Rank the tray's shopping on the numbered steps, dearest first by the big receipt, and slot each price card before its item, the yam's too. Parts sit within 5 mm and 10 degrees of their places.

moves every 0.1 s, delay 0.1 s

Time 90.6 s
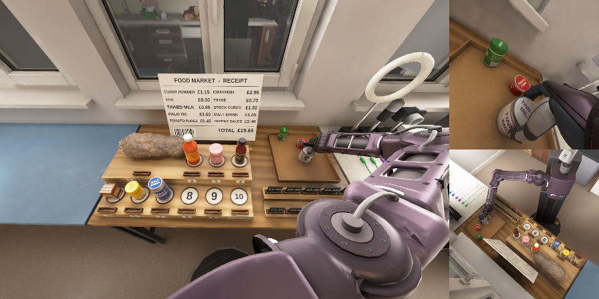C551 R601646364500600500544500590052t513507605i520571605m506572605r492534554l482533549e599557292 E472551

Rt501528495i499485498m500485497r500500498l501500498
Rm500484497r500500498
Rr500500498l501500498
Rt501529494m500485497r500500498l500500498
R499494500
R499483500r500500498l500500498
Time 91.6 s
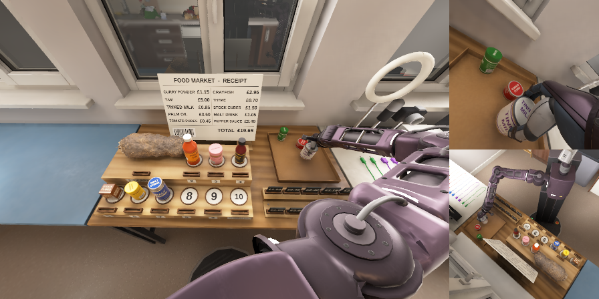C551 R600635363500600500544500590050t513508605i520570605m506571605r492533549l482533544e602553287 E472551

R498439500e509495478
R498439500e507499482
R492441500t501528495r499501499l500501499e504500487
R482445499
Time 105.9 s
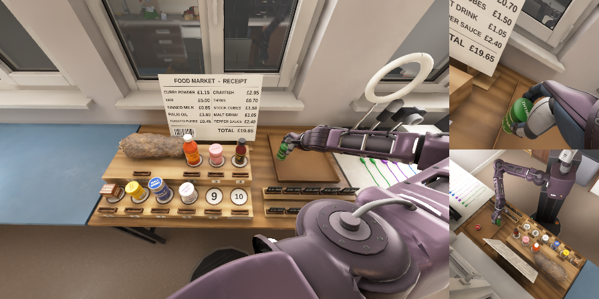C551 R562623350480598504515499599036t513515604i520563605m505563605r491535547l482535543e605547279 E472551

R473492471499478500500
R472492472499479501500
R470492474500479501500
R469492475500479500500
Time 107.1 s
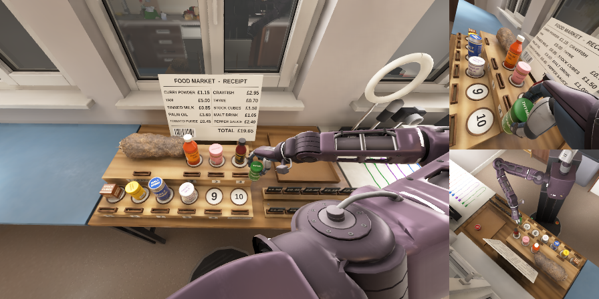C551 R526614321484598487434500575036t513515604i520563605m505563605r491535547l482535543e603544283 E472551

R454500486500479500500
R449504487500480500500
R446510489500484500500
R445518491500489500500
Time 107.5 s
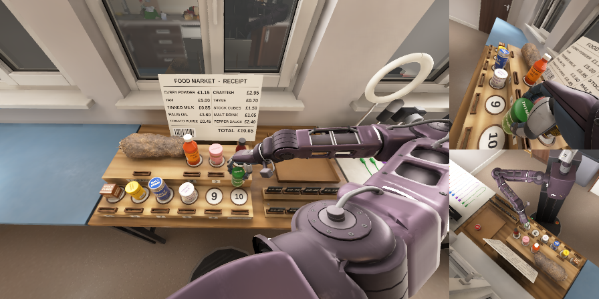C551 R508615315489598483416500554036t513515604i520563605m505563605r491535547l482535543e596556297 E472551

R452526492500494500500
R466534494500497500500
R481534496
R492528498
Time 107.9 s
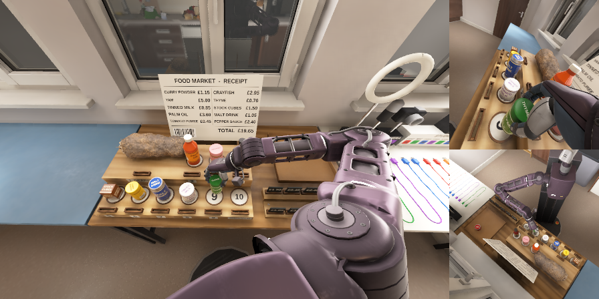C551 R490624312491598481410500544036t513515604i520563605m505563605r491535547l482535543e582573309 E472551

R498518499
R500509499
hold
hold
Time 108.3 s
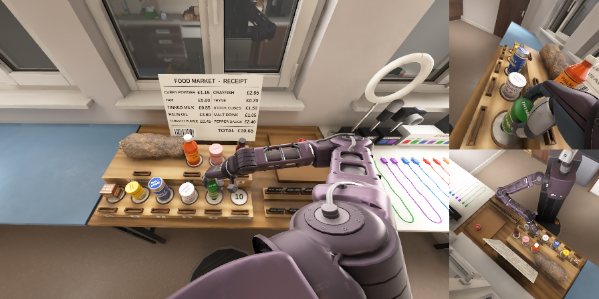C551 R488633312491598481410500544036t513515604i520563605m505563605r491535547l482535543e579578309 E472551

hold
R499505499
R499511498501500501500
R499513498
R500511499t500511498i499495499m500493498r500501500
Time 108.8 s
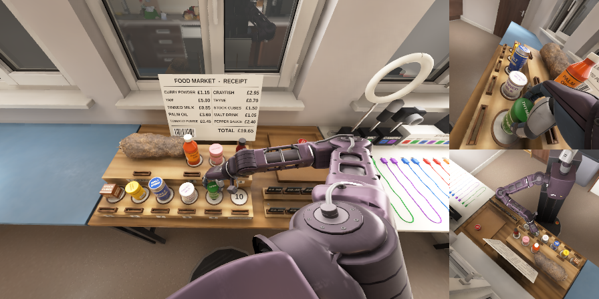C551 R488635312491598482410500544036t513515604i520563605m505563605r491535547l482535543e579579309 E472551

R500507500t500504500i500498500m500498500r500501500
Rt500499500i500501500m500501500r500499500
Rt500497500i500503500m500503500r500499500
R499500499t500495500i500505500m500505500
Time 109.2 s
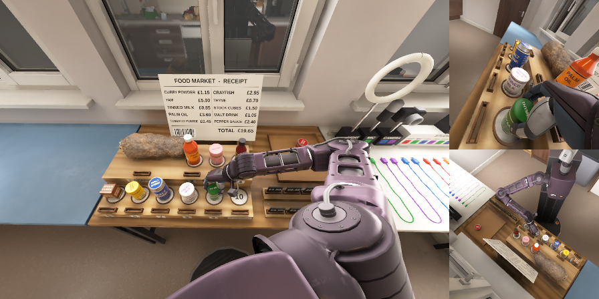C551 R488638312490598482410499544038t513514604i520564605m505564605r491536547l482535543e579581308 E472551

Rt500493500i500508500m500508500r500499503l500499503
Rt500495500i500506500m500506500
Rm500503500r500499506l501498505
Rl500499502
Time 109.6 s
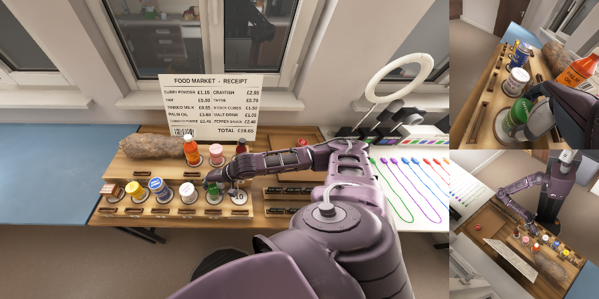C551 R488638312490598482410499544051t513508604i520571605m505571605r491534549l481535545e579581308 E472551

Rl501498503
Rr500500502l501499502
Rr500500502
Rl500500501
Rl500500501
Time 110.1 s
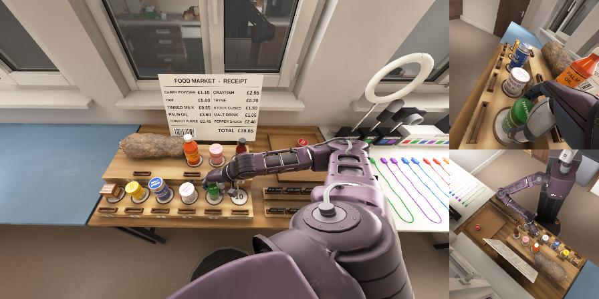C551 R488638312490598482410499544053t513507604i520572605m505572605r491534555l482532549e579581308 E472551

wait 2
R500489499
R502477500
R513471503
R526473506500501499500t500494500i500506500m500506500
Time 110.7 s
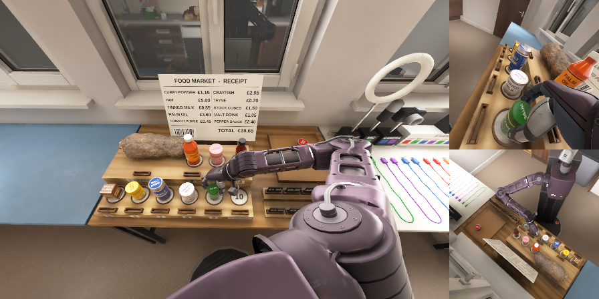C551 R489634312490598482410499544053t513507604i520572605m505572605r491534555l482532550e580579309 E472551

R540479510501503499500t500491500i500509500m500510500
R549486512501506498500
R553493515502509497500
R553497517503512495500m500501500
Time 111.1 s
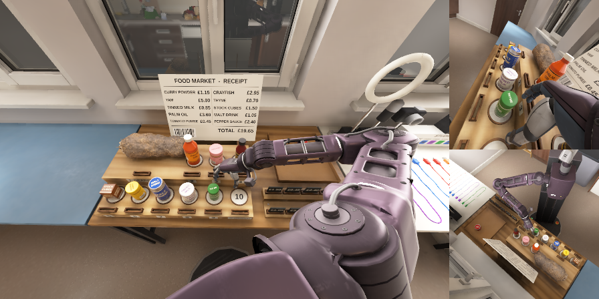C551 R503625315491598484412500548068t513499605i520580605m505580605r491534555l482532550e591565302 E472551

R552500519503514495500i500501500
R552502520503515494500
R552504521503515494500
R552505523504515494500
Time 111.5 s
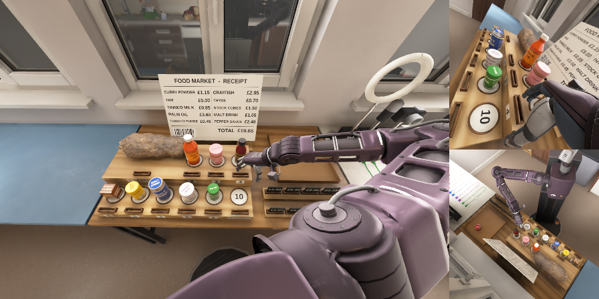C551 R524625323494599489422502562071t513498604i520581605m505581605r491534555l482532550e600551291 E472551

R550505525504515494500e507485483
R549505526504515494500e505491486
R547505528503516494500
R547506529503516494500
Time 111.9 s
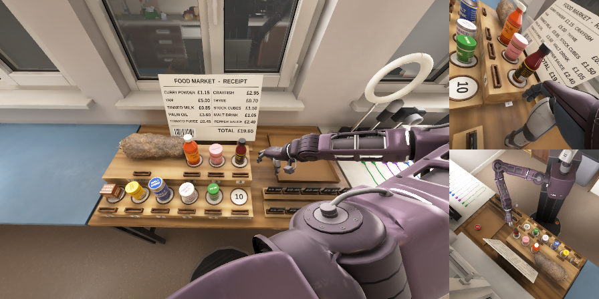C551 R545627333500600494437504577071t513498604i520581605m505581605r491534555l482532550e603544284 E472551

R546506531504515494500
R545506533504515494500
R544506534504515494500
R542505535504515494500
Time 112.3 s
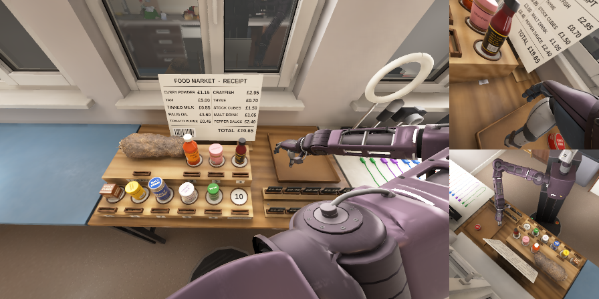C551 R564629345507600498455505589071t513498604i520581605m505581605r491534555l482532550e603543283 E472551

R541505537504515494500
R540506538504515494500
R539508539503515494500
R539509540503514495500
